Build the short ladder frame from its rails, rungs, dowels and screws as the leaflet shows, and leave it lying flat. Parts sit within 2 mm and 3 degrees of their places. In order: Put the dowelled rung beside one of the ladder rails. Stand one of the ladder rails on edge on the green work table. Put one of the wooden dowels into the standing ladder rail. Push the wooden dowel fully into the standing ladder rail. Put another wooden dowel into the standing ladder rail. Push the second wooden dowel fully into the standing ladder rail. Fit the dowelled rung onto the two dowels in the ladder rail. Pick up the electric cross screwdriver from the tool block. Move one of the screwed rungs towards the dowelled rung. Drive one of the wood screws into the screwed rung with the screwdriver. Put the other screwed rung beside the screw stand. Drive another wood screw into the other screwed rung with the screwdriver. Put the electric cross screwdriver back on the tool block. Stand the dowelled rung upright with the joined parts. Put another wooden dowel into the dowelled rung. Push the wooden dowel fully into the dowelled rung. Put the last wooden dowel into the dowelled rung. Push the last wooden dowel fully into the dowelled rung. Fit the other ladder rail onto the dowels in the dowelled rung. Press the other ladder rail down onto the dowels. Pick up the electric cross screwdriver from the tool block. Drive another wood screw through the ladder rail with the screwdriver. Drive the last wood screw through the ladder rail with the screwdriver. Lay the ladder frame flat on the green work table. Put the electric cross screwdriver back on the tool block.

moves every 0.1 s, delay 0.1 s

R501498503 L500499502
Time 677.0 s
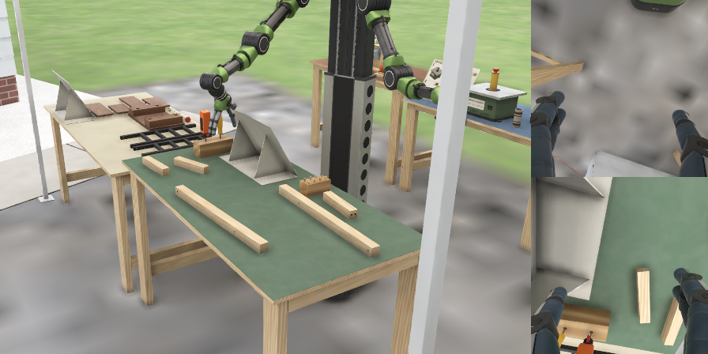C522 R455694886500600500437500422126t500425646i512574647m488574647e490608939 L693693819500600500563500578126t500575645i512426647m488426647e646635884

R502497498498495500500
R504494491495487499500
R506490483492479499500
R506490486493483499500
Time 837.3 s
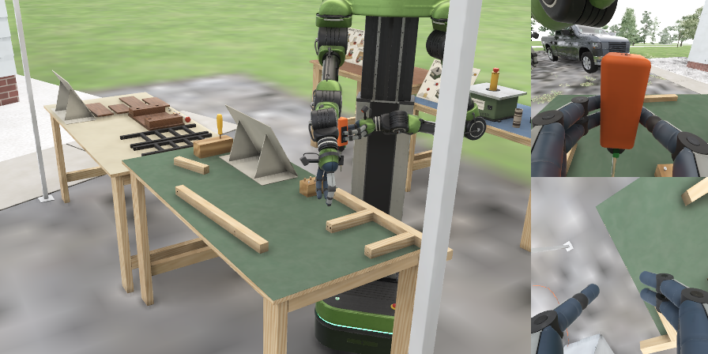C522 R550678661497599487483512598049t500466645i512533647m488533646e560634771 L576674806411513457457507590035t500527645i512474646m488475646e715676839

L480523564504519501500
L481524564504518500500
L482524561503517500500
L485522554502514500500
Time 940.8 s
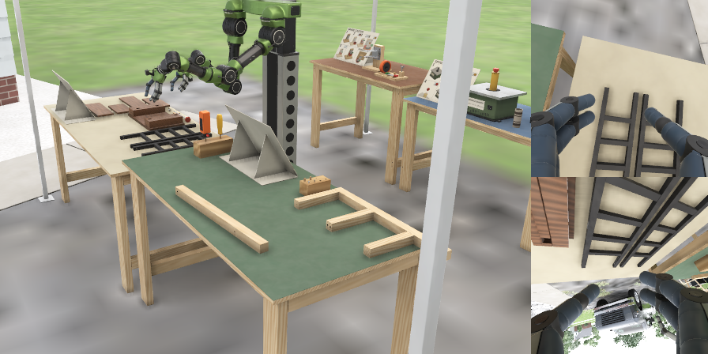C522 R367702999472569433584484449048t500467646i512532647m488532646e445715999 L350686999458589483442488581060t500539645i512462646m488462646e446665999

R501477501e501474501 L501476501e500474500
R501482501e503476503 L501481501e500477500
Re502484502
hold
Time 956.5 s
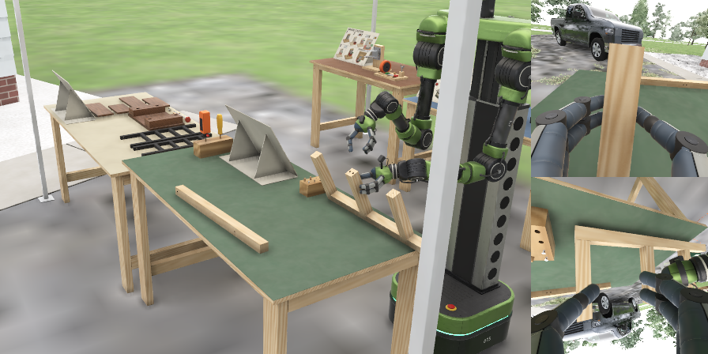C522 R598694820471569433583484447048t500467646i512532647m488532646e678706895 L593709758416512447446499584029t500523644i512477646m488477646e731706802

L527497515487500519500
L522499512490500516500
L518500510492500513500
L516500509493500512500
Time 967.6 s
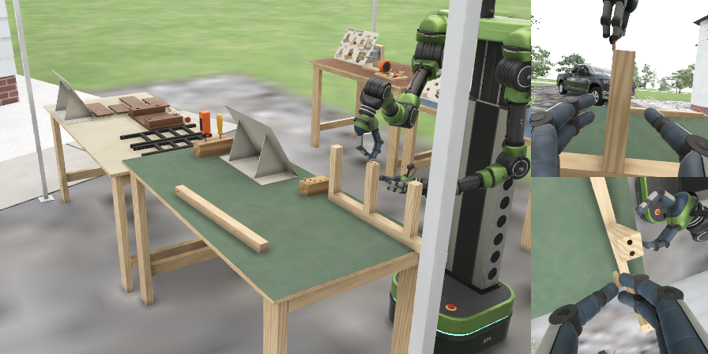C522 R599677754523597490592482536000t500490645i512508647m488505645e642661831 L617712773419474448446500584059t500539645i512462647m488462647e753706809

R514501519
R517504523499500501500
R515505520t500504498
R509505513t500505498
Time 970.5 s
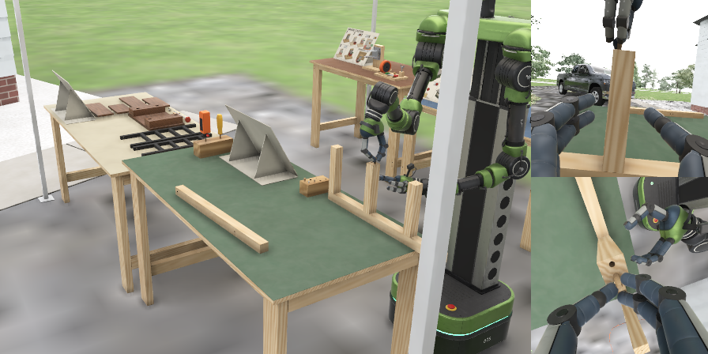C522 R605682761521598494592483535003t500488645i512511647m488506644e647669835 L617712773419474448446500584059t500539645i512462647m488462647e753706809

Rt500497501m500507502
Ri500502500
Rm500504501
hold
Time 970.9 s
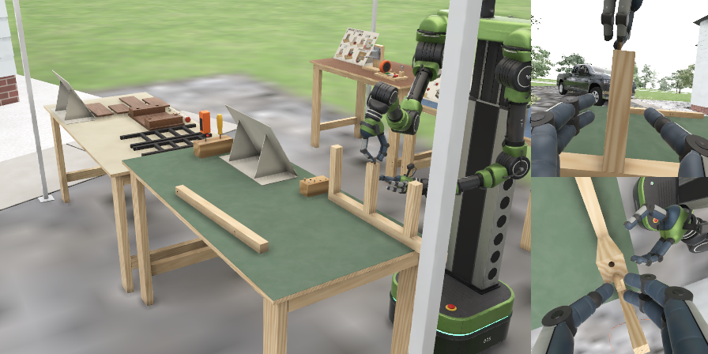C522 R605682761521598494592483535012t500485645i512515647m488513646e647669835 L617712773419474448446500584059t500539645i512462647m488462647e753706809

hold
R501490501
R500482501
R495482496
R489489492
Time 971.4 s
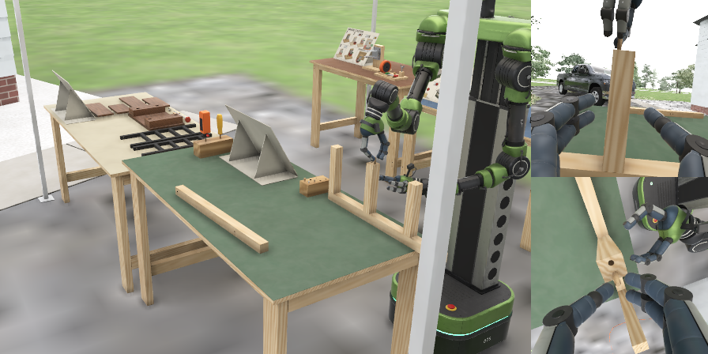C522 R605679761521598494592483535013t500485646i512515647m488514646e646667833 L617712773419474448446500584059t500539645i512462647m488462647e753706809

R490499493
R494503497
R499508500
R501510501
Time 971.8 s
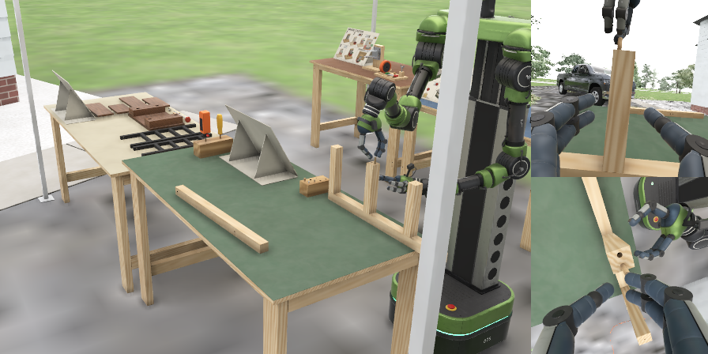C522 R602678759521598494592482535013t500485646i512515647m488514646e644665832 L617712773419474448446500584059t500539645i512462647m488462647e753706809

R501512501
R501514501
R500517501
R500519501i500500501
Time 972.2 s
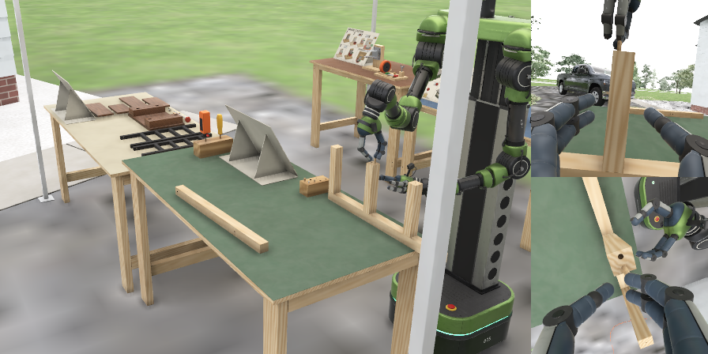C522 R602680759520598494592483535013t500485646i512514646m488514646e645666833 L618712773419474448446500584059t500539645i512462647m488462647e753706809

R500521501
R500522502i500501503
R500521502i500503504
Ri500505506
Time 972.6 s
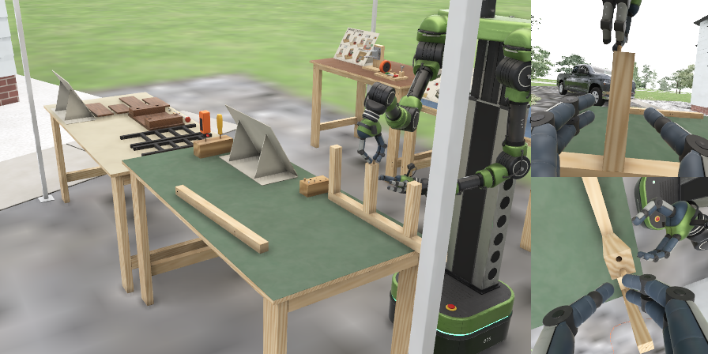C522 R602682758520598494592483535011t500485646i512510642m488514646e645666833 L618712773419474448446500584059t500539645i512462647m488462647e753706809

Ri500507507
Ri500509509
Ri500512510
Ri500514511
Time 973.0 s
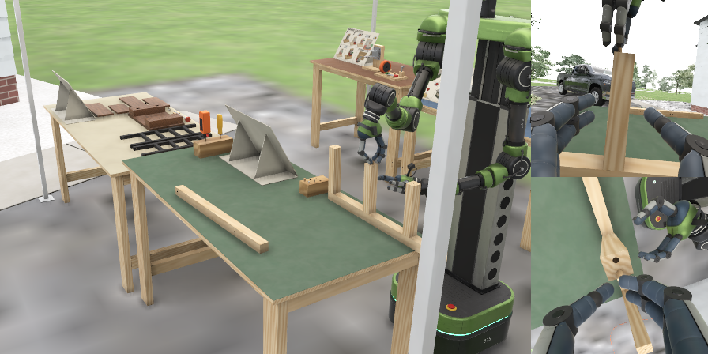C522 R602683758520598494592483535009t500485646i512507641m488514646e645666833 L618712773419474448446500584059t500539645i512462647m488462647e753706809

Ri500516511
R500518503i500517510
Ri500517509
Ri500514507
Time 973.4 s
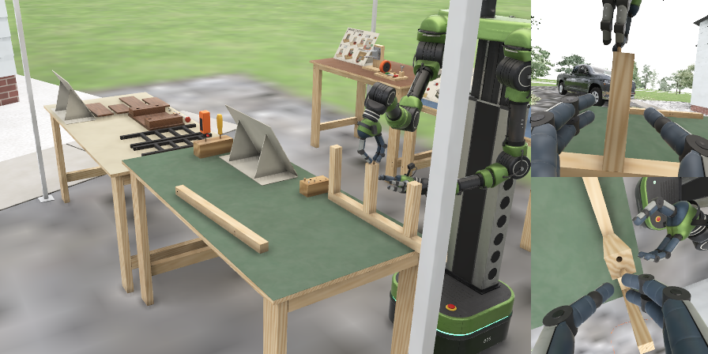C522 R602682759520598494592483535013t500485646i512515646m488514646e645666833 L618711773419474448446500584059t500539645i512462647m488462647e753706809

R500518501
R501508501
R501494502i500511506
R499478504498502501500i500510505
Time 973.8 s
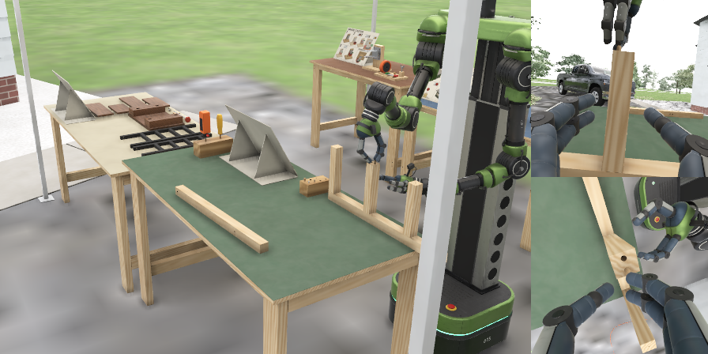C522 R602681759521598495592482535015t500485646i512518649m488514646e644665832 L617712773419474448446500584059t500539645i512462647m488462647e753706809

R495465507496505503500i500505502
R479465517495511504500i500493497
R463479528495516504500i500490495
R450497535496519504500i500491495
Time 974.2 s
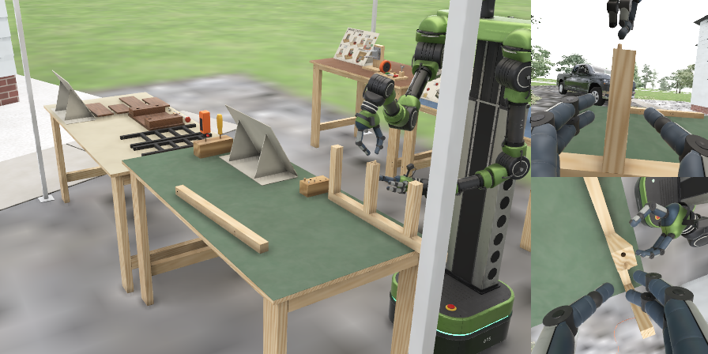C522 R598672761518598490595486528017t500485646i512522651m488514646e641664833 L617712773419474448446500584059t500539645i512462647m488462647e753706809

R446509538497519503500i500495497
R447516539498518502500
R450519541498517501500
R454521542499517501500
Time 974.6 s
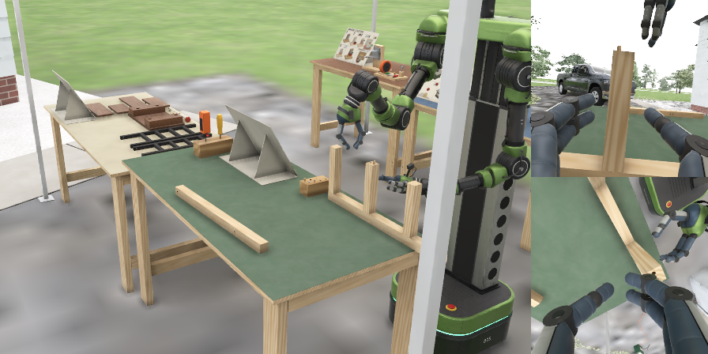C522 R577676775511598482599489504013t500485646i512515647m488514646e634667841 L617712773419474448446500584059t500539645i512462647m488462647e753706809

R456523543499517501500
R459527544499517500500
R461530545499517499500
R464533546500517499500
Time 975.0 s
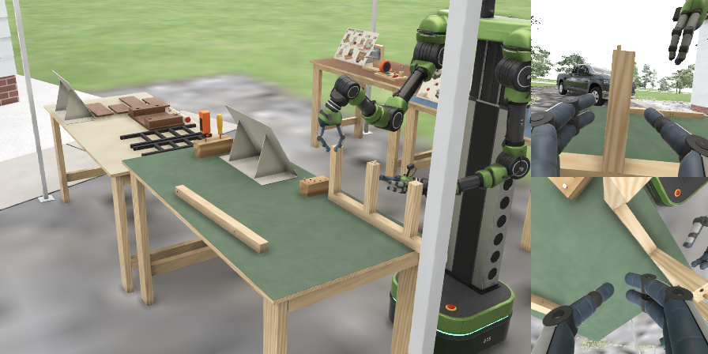C522 R563683788508598479599489487013t500485646i512515647m488514646e630671850 L617712773419474448446500584059t500539645i512462647m488462647e753706809

R467535546500517499500
R471537546500517499500
R475540546499517499500
R479542546499517498500
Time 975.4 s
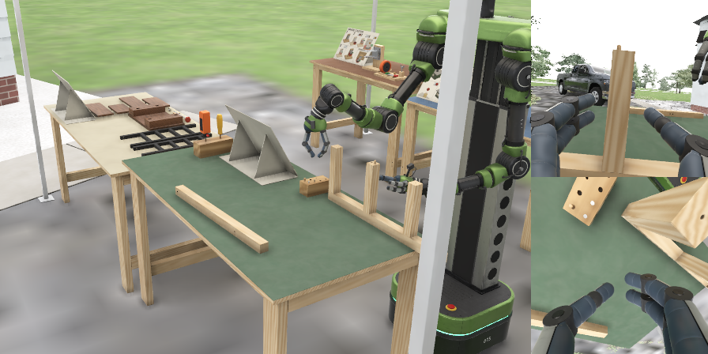C522 R551696803505597478593487467013t500485646i512515647m488514646e627675858 L617712773419474448446500584059t500539645i512462647m488462647e753706809

R482545546499517498500
R487547544500517497500
R491547541500516497500
R497543535500514497500
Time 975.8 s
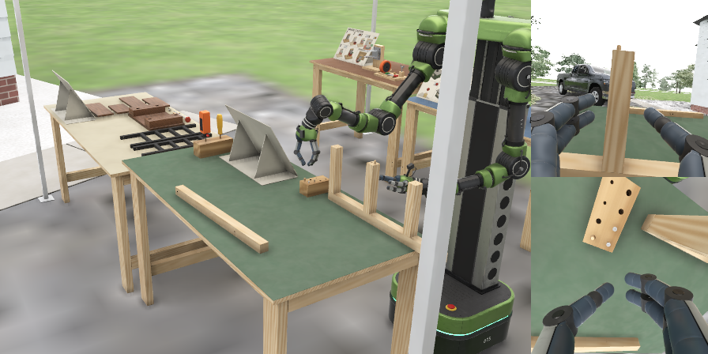C522 R544712819504597476584484449013t500485646i512515647m488514646e628681867 L617712773419474448446500584059t500539645i512462647m488462647e753706809

R500535527500511498500
R501522516500507499500
R501509507
hold
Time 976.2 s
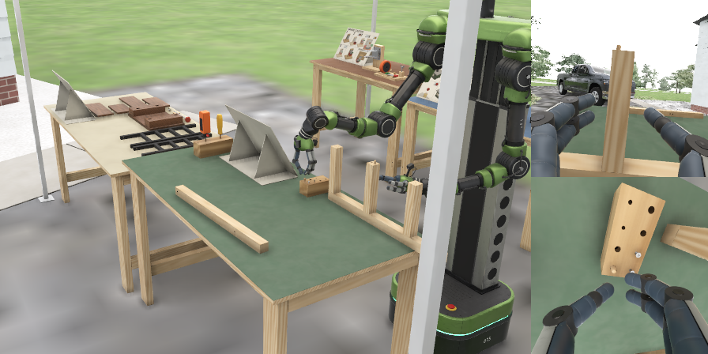C522 R543723827504597475577482439013t500485646i512515647m488514646e630684871 L617712773419474448446500584059t500539645i512462647m488462647e753706809

hold
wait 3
R502499499
hold
hold
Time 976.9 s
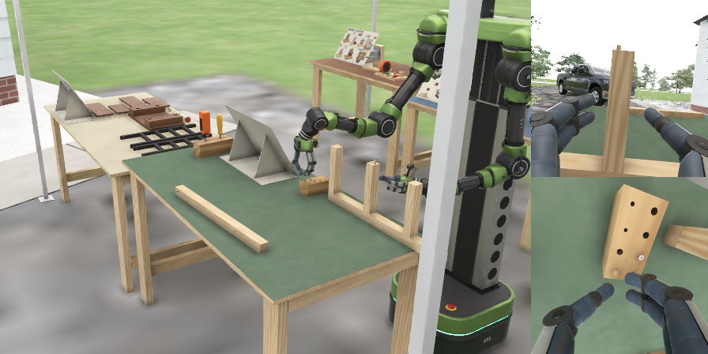C522 R543723827503597475577482439013t500485646i512515647m488514646e630684870 L617712773419474448446500584059t500539645i512462647m488462647e753706809

hold
hold
R500507501
R500514501
R500518501500501500500
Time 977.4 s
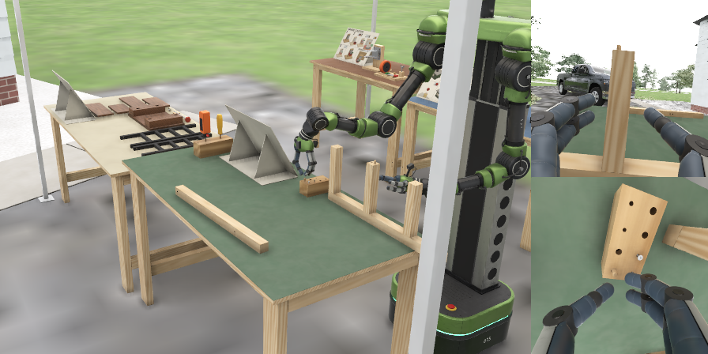C522 R543724827503597475577482439013t500485646i512515647m488514646e630684871 L617712773419474448446500584059t500539645i512462647m488462647e753706809

R501515500
R501509500
hold
hold
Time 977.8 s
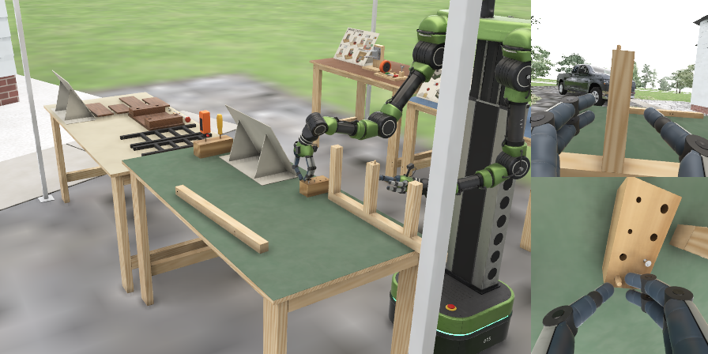C522 R543729827503597475576482438013t500485645i512515647m488514646e630684871 L617712773419474448446500584059t500539645i512462647m488462647e753706809

Rt500504500i500495500m500496500
Rt500505500i500494500m500495500
Ri500494500m500495500
Rt500504500i500494500m500495500
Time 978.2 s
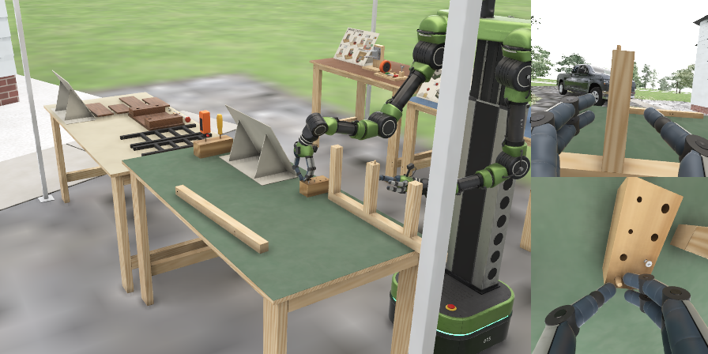C522 R543729827503597475576482438005t500489645i512511647m488511647e630684871 L617712773419474448446500584059t500539645i512462647m488462647e753706809

Rt500504500i500494499m500495500
Rt500499500i500499499m500495500
Rt500502499i500496498m500499499
Rt500506497i500493497m500497498
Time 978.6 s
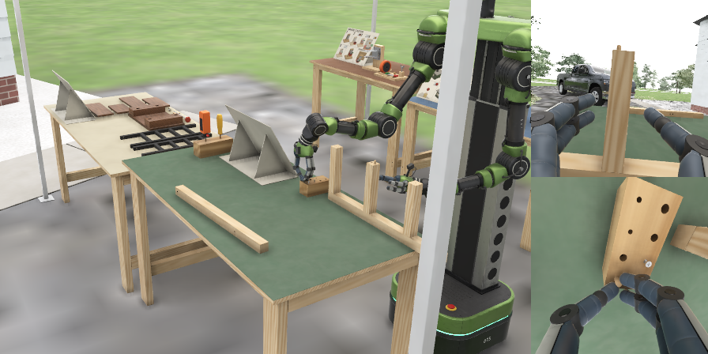C522 R543729827503597475576482438000t500490645i512509647m488506647e630684871 L617712773419474448446500584059t500539645i512462647m488462647e753706809

Rt500509496i500491496m500496497
hold
Ri500490496
hold
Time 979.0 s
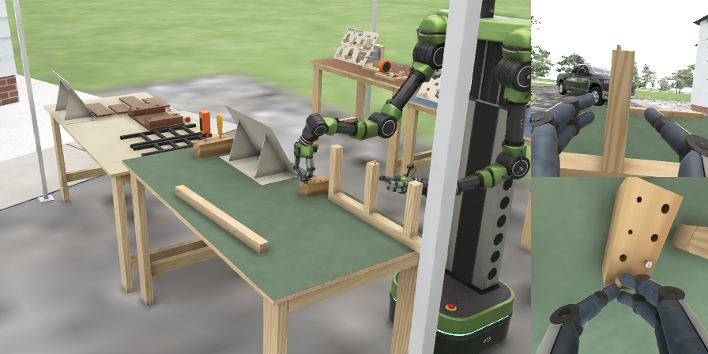C522 R543730827503597475576482438000t500493644i512509647m488503644e630685871 L617712773419474448446500584059t500539645i512462647m488462647e753706809

hold
R501494501
R501488501
R501483500
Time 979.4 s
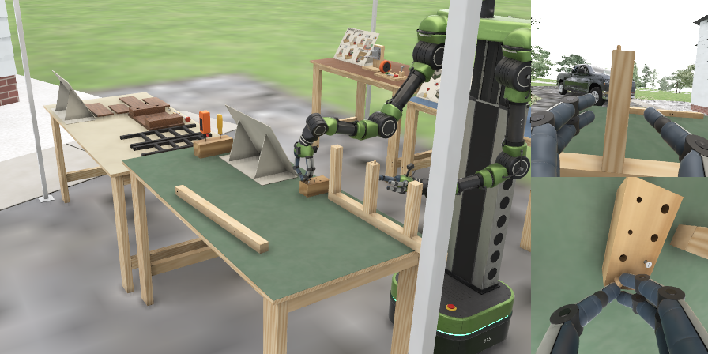C522 R543729827503597475576482438000t500493644i512509647m488503644e630684871 L617712773419474448446500584059t500539645i512462647m488462647e753706809

R501482500
R501487500
hold
hold
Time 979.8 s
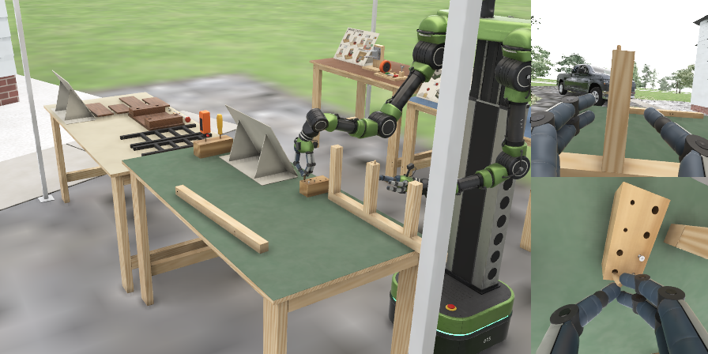C522 R543724827503597475576482438000t500493644i512509647m488503644e630684871 L617712773419474448446500584059t500539645i512462647m488462647e753706809

hold
R500490508501499499500
R499479518503499499500
R499467531505500499500
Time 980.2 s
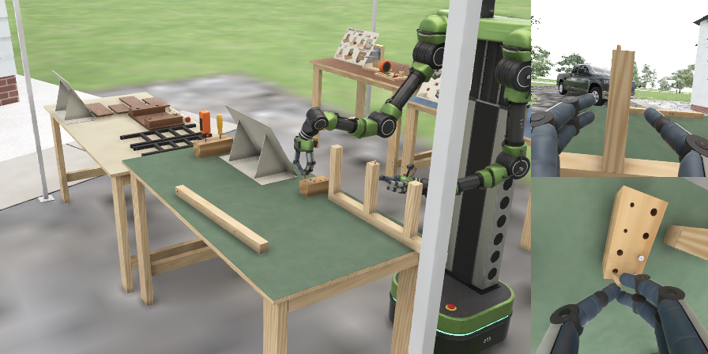C522 R543721829504597477577482438000t500493644i512509647m488503644e629684871 L617712773419474448446500584059t500539645i512462647m488462647e753706809

R501464539507502499500
R503469540508503499500
R503479535508504498500
R503490523506503499500
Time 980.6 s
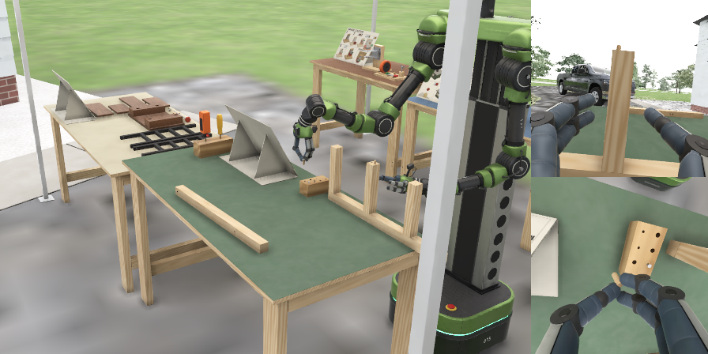C522 R543711843504599485575487435000t500493644i512509647m488503644e628683874 L617712773419474448446500584059t500539645i512462647m488462647e753706809

hold
hold
R501499500501500500500
hold
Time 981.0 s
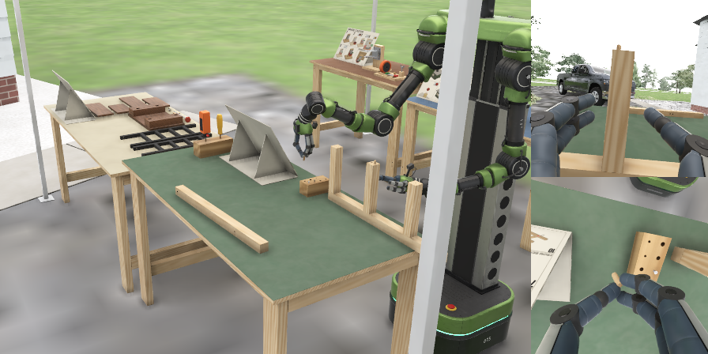C522 R543710845504599488574488433000t500493644i512509647m488503644e627683874 L617712773419474448446500584059t500539645i512462647m488462647e753706809

hold
B499500500
B492503501
B478508502
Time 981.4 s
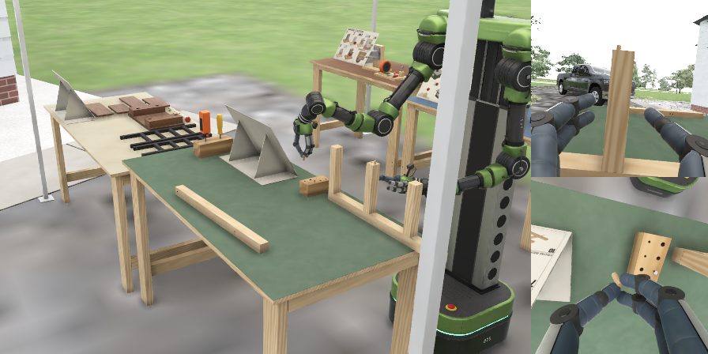C522 R544710845505599488574488433000t500493644i512509647m488503644e628683874 L618712773419474448446500584059t500539645i512462647m488462647e754706809

B463513504
B452517505
B446519506
B447519505
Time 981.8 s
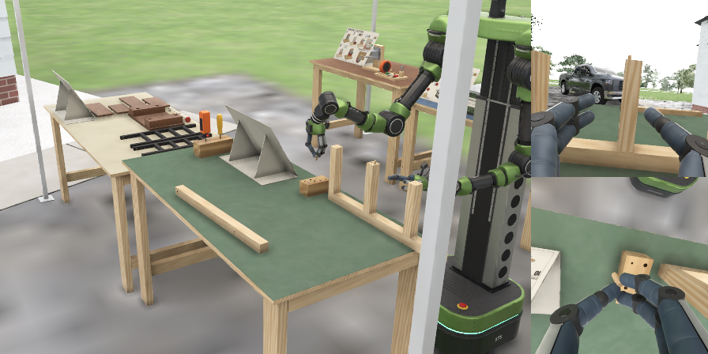C522 R564709847504599488575489434000t500493644i512509647m488503644e647684877 L639711776420474447445500583059t500539645i512462647m488462647e775706813

B455516505
B468511503
B484505502
hold
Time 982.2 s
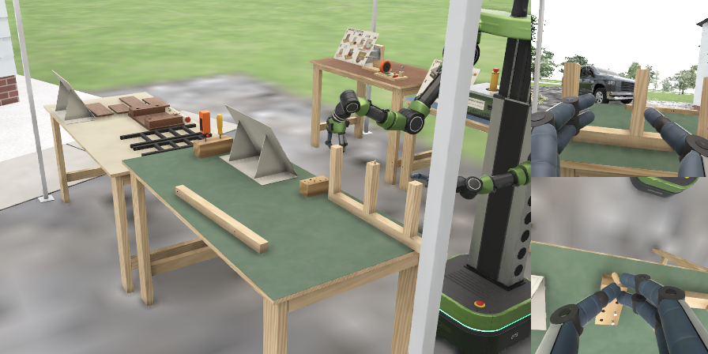C522 R580709848504599488575489435000t500493644i512509647m488503644e662683879 L655711778420474446444499583059t500539645i512462647m488462647e789706817

Rt500506498i500489495
hold
hold
hold
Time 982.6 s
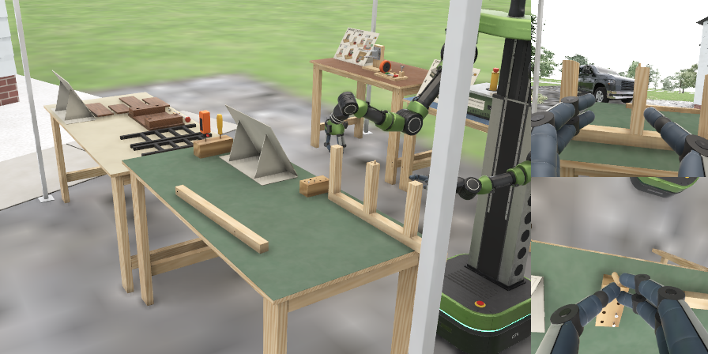C522 R577710848505599488575488435000t500492645i512508647m488503644e661683879 L653712778420474446444500583059t500539645i512462647m488462647e789706817

hold
hold
hold
hold
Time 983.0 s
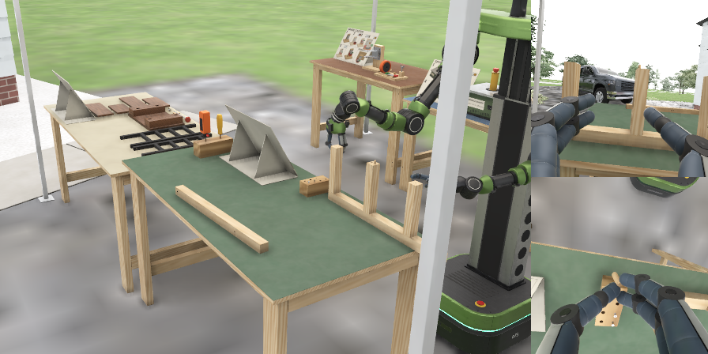C522 R578710848505599488575489435000t500492645i512508647m488503644e661683879 L654712778420474446444500583059t500539645i512462647m488462647e789706817

hold
hold
hold
R495488497499502502500
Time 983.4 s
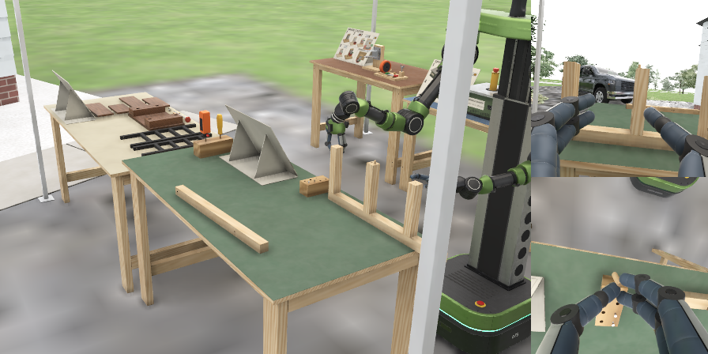C522 R578710848505599488575489435000t500492645i512508647m488503644e661683879 L654712778420474446444500583059t500539645i512462647m488462647e789706817

R489476492498504505500
R482461483497505507500
R480453476498504507500
R482448468498502505500
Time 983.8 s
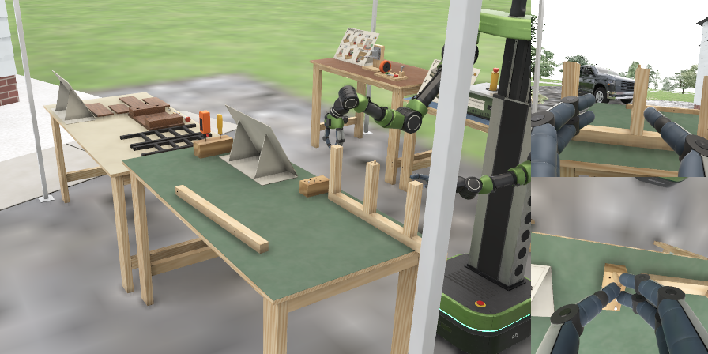C522 R573699843498599485573492432000t500492645i512508647m488503644e657678875 L654712778420474446444500583059t500539645i512462647m488462647e789706817

R485447462499500504500
R491448456500498502500
R496450452501495501500
R502454449501494499500
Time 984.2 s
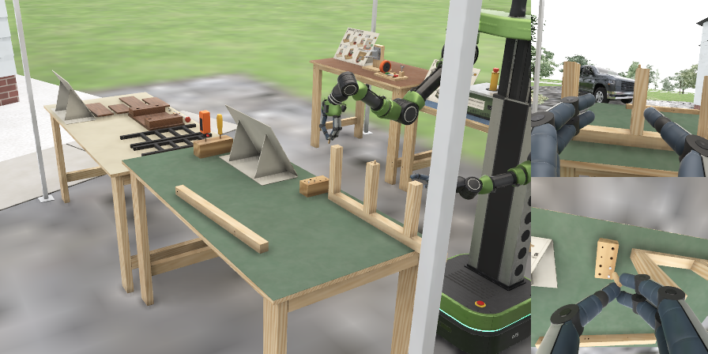C522 R569682829495599485574494433000t500492645i512508647m488503644e650665865 L654712778420474446444500583059t500539645i512462647m488462647e789706817

R508458447501492498500
R513462444501492497500
R518466443501491497500
R523472442501491497500
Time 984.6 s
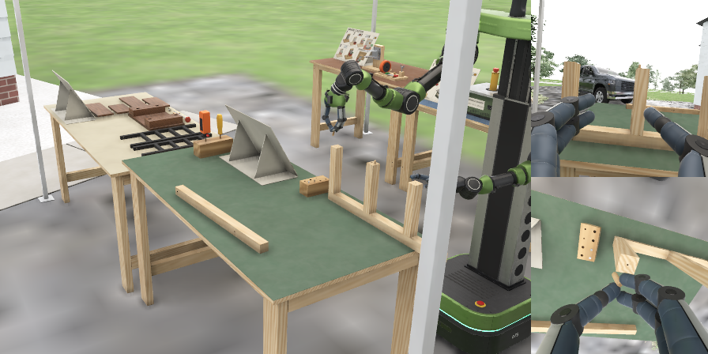C522 R572668810500599487580492440000t500492645i512508647m488503644e649650854 L654712778420474446444500583059t500539645i512462647m488462647e789706817

R528478442501491497500
R532485442500491497500
R534493443499492497500
R535503444498494498500
